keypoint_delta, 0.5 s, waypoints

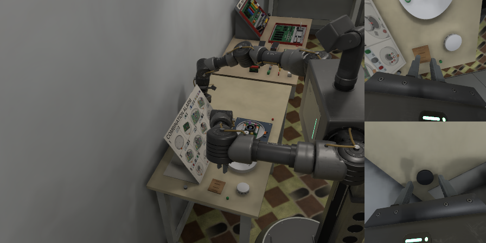R -1 1192 1473, -12 99 -12, 72 0 -69, 64. L 80 1118 970, 0 100 0, 61 0 -79, 26. Base. Camera 1227, -6 65 76, 100 9 0

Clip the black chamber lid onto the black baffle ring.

R498517498503501504503501504 L500500500 B500500500
